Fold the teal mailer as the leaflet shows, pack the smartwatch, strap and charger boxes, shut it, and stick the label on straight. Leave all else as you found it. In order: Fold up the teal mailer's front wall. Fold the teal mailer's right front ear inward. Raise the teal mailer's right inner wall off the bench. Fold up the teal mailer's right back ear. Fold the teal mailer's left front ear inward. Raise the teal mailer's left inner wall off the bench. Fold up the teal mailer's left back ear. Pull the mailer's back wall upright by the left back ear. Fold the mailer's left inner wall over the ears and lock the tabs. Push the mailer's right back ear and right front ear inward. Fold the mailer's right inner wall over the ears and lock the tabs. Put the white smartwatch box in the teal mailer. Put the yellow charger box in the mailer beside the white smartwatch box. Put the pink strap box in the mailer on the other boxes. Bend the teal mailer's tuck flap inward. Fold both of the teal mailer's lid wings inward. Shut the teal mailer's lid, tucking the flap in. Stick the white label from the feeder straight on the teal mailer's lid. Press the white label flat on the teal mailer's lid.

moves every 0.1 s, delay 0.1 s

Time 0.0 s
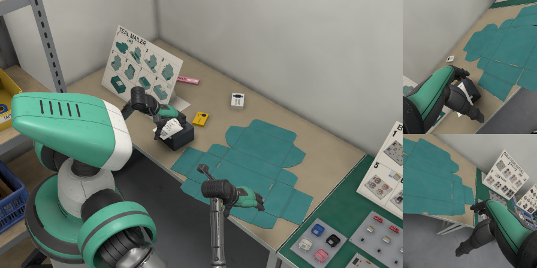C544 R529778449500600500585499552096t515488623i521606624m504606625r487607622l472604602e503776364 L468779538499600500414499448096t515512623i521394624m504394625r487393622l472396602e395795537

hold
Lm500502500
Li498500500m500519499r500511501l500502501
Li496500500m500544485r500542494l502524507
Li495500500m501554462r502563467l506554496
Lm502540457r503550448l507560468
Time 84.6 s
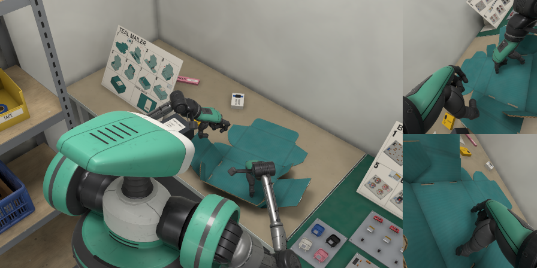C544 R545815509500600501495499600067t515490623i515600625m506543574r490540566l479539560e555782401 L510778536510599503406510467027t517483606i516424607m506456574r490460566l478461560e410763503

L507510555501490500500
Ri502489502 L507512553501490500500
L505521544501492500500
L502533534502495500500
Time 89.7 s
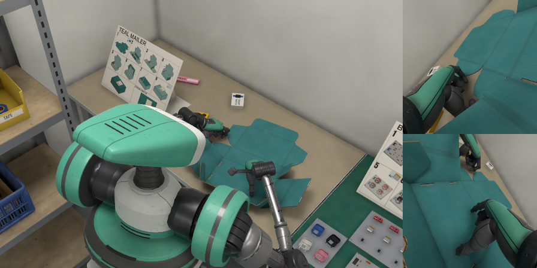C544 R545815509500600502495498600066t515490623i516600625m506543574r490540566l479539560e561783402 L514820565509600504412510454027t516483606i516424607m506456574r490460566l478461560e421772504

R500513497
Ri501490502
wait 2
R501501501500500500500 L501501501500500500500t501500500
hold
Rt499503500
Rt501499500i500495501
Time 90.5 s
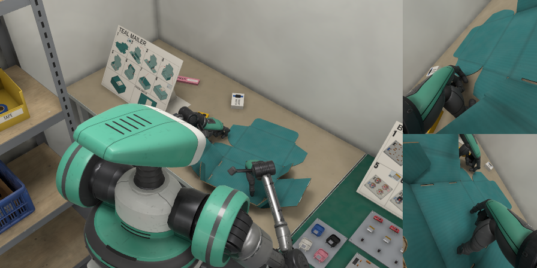C544 R545814509499600502495498600060t513493623i517594626m506543574r490540566l479539560e561783402 L514820565509600503412509454027t516483606i516424607m506456574r490460566l478461560e421772504

R500504498t502498500
R500510497498499500500 L501502500t500501500
R500515497497499500500t502501500 L502503500501499500500
Rt502502500i499496500 L503504500
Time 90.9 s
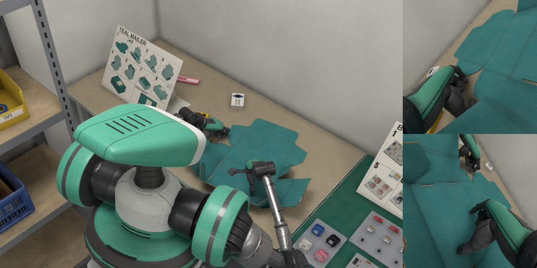C544 R545814509500600503494497600061t514492623i516594627m506543574r490540566l479539560e561783402 L514820565509599504412510454027t516483606i516424607m506456574r490460566l478461560e421772504

R500515497i500496501 L505505499
R501515497t503502501i500496501 L507505498
Rt504502501 L508506498t501500500
L507506497
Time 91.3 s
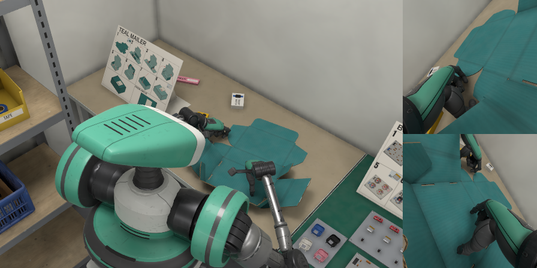C544 R545815509500600503494497600061t514493623i515594627m506543574r490540566l479539560e562783402 L515820564509600503412510454028t516483607i516424607m506456574r490460566l478461560e422771504

Rt504501500i500497500 L505505498500499498500
Ri500498500 L504505498497499494500
Rt505501500 L503504499493499490500
L503504500490499487500t504499500
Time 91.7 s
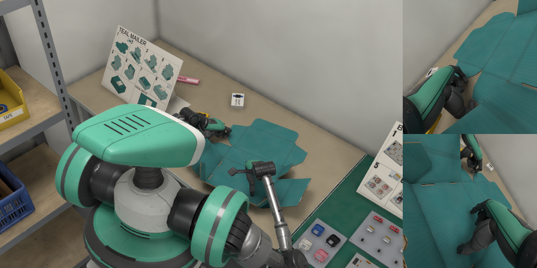C544 R545815509500600502493498600061t514493623i515595626m506543574r490540566l479539560e562783402 L516820564514599500412512453028t513483607i516424607m506456574r490460566l478461560e422772504

L503503501489499485500t505499500
Rt505500501 L503502500491499487500t506499500
Rt506500501 L504500499493499490500
Ri501497501 L505498499495500493500
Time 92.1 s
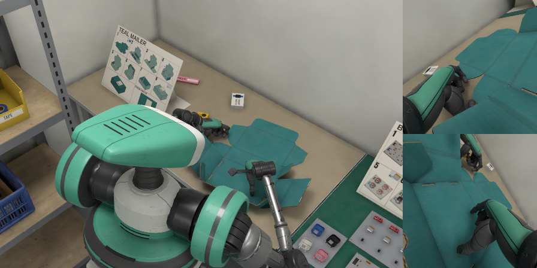C544 R545815509500600502493498600061t514493623i515595626m506543574r490540566l479539560e562783402 L516819564530595488416520450027t514483607i516424607m506456574r490460566l478461560e421774502

L506495498t506499500
Rt506501500 L507492497
L508491497
Rt506501500i500499500 L509490496500501499500t507499499
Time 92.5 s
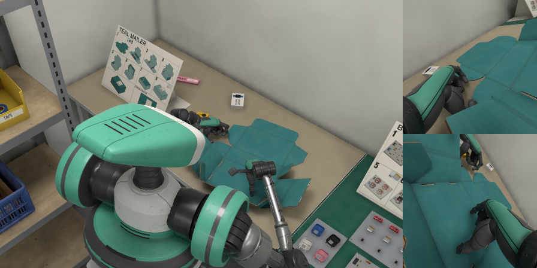C544 R545814509500600503493497600061t515493623i516594627m506543574r490540566l479539560e562783402 L516817564534593485416522450028t514483607i516424607m506456574r490460566l478461560e421774502

L511489494501504499500
Rt507501500i500499500 L514487492501507498500t508499499
Ri500499500 L517487490502510497500
Ri500499500 L518489489502512497500t508500500
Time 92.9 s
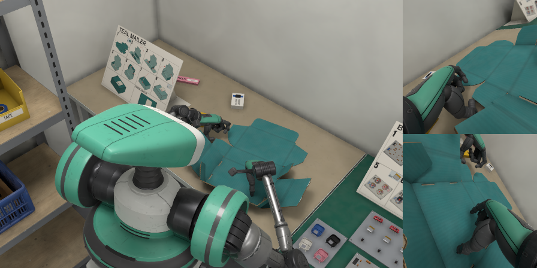C544 R545815509500600502493498600061t515493623i515595626m506543574r490540566l479539560e562783402 L518811563535593484414525456026t515482606i516424607m506456574r490460566l478461560e422772504

Rt507501501i500499500 L519493488503512498500t507501500
Ri500499500 L520496487503512498500
Rt507501501 L520499485503512498500t504503501
Rt508500500 L519502485503513497500
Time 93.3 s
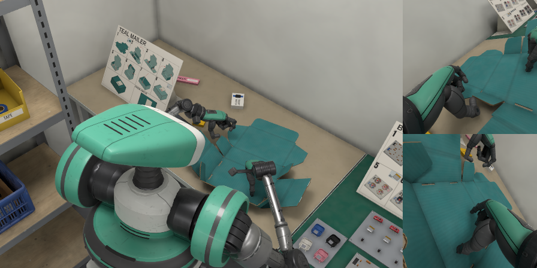C544 R545815509500600502493498600061t515493624i516595626m506543574r490540566l479539560e562783402 L525804558535592482408530475024t519479605i516424607m506456574r490460566l478461560e427769505

L519504485503513498500t502505502
Ri500498501 L518506485504513498500t501508502
L517500489504511498500
Ri499497500 L512499492503509499500
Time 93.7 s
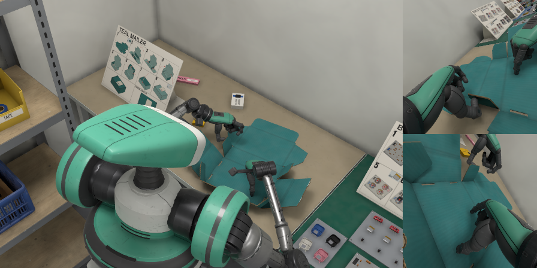C544 R545815509499600502493498600061t516493623i516595626m506543574r490540566l479539560e562783402 L531805553535592481406534491029t521485607i516424607m506456574r490460566l478461560e434768505

Ri499498500 L509500496502506500500t498501500
L505501499502503500500t497500499
L502501500501501500500t496499499
L501501501t497498499
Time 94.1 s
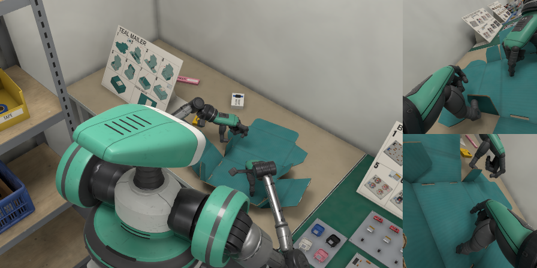C544 R545815509500600502493498600061t516493623i516595626m506543574r490540566l479539560e562783402 L533805551534592481406534499030t518485607i516424607m506456574r490460566l478461560e436766505

hold
Ri499497500 Lt499499499
Rt506501500 Lt499499499
hold
Ri499497501
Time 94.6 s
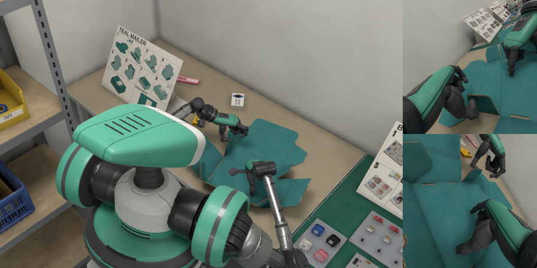C544 R545815509500600502493498600062t516493623i516595626m506543574r490540566l479539560e562783402 L533804551534592481406534499027t515483606i516424607m506456574r490460566l478461560e436766505

Rt506500500i499496501
R500515498t505500500i499495501
hold
hold
hold
Rt504501500 Lt501500500
hold
hold
Rt504501500
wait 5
Ri500496501 Lt501500500
hold
hold
hold
Ri500497500
hold
Ri500498500
hold
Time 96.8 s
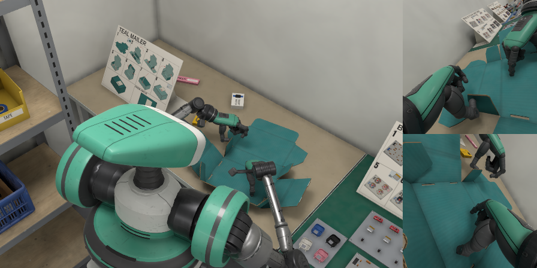C544 R545815509500600503493497600062t515492623i515595626m506543574r490540566l479539560e562783402 L533804551534592481406534499027t516483606i516424607m506456574r490460566l478461560e436766505

Ri500497501
Li500504500
L500502501500500502500
L500502501501500503500t499500500i501505500
L499502501502500505500i501505500
L498503501503500506500i501505500
Ri500498500 L498503502503500507500i500505500
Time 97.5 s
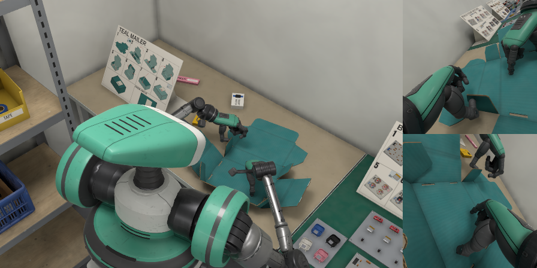C544 R545815509500600503493497600062t515492623i515595626m506543574r490540566l479539560e562783402 L532805551529594483405530500024t515483606i517431607m506456574r490460566l478461560e435766505

L498503501503500507500t501500500i500504500
Ri500499500 L498503501503500507500i500504500
L497504500503501507500i501504500
L498503501503501507500i500505500
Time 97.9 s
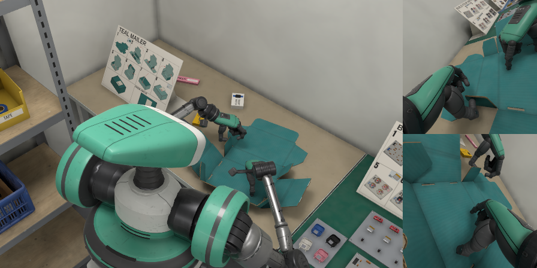C544 R545815509500600502493498600062t515492623i516595626m506543574r490540566l479539560e562783402 L531806551520597487402521501022t516483606i518436607m506457574r490460566l478461560e435764506

L498503501503500507500i500505500
Ri500498500 L498503501503500507500i500505500
L498503501503500507500i501505500
L498503501503500507500i501505500
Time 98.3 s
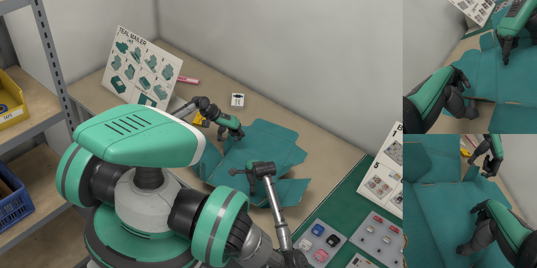C544 R545815509500600502493498600062t515492623i516596626m506543574r490540566l479539560e562783402 L529807551511599492401511502019t516483606i518442608m506457574r490460566l478461560e435763507

Ri500497501 L498503500503500507500i501505500
L498503501503500507500i500505500
Ri500496501 L498503501503500507500t500497500i500501499r500500499
L498503501503501507500t501489498i501507495m500500497r500500497l501500498
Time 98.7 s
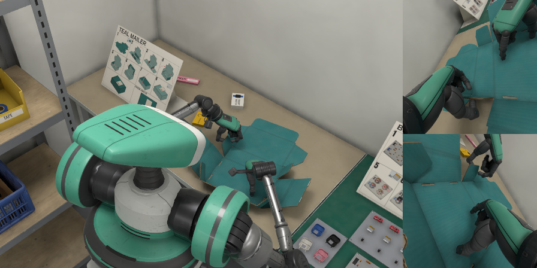C544 R545815509500600502493498600062t515492623i516595626m506543574r490540566l479539560e562783402 L527807551502600496400502503016t516483606i519448608m506457574r490460566l478461560e436761508

L498503500503501507500t502483495i503512491l501500497
L499502501502500505500t502482494i503514491m500500497r500500497e501494503
L500502501501500503500t501488496i502508495m500500497r500500497l501500497
Ri499496501 Lt503483493i503514492m500500497r500500497
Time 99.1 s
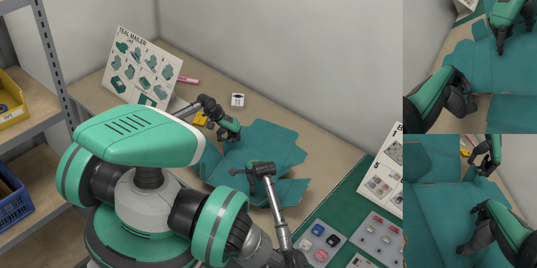C544 R545815509500600503493497600062t515492623i516595626m506543574r490540566l479539560e562783402 L526808551493600500400493503000t516470606i520453604m506457570r490460562l479461556e436759509

Li503515491m500500497r500500497l500500498
Lt503485491m500500497r500500497l500500498
Lt503486490i503515489m500500497l500500498
Ri500497500
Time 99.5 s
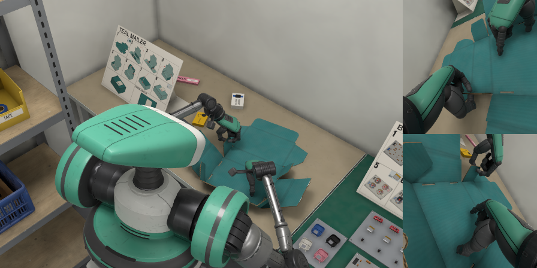C544 R545815509500600502493498600062t515493623i515595627m506543574r490540566l479539560e562783402 L526807550494600500400494504000t516468608i520453606m506456567r491460559l479461554e436759509

Lm500500497r499499498l500499498
Ri500498500
hold
Lt504486489m500499499r500498499l500499499
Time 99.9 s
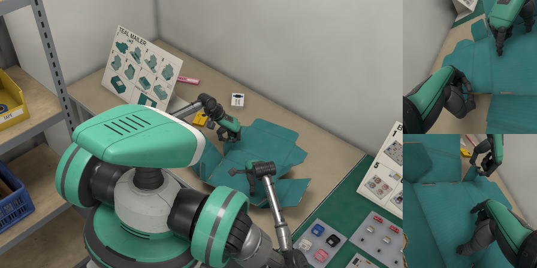C544 R545815509500600502493498600062t515493623i515596626m506543574r490540566l479539560e562783402 L526807550494600500400494504000t516468608i520453605m506456563r490459556l478459551e436759509

Ri500497501
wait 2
L499504501501500501500
L498502498502500501500
Ri500498500 L495500492504500501500
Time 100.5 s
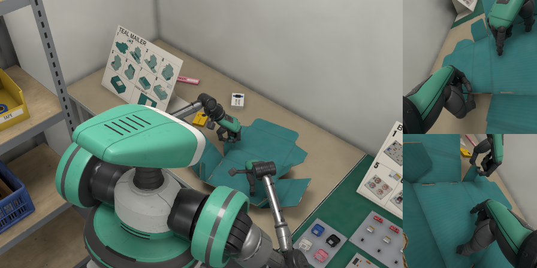C544 R545815509500600502493497600062t515492623i515595627m506543574r490540566l479539560e562783402 L526807550493600502400493504000t516467608i520452606m506455563r490458556l478459551e435760509

Ri500499500 L492497487506500500500
L490498483508500500500
L489499482508500500500
Ri499500500 L489501481507500501500
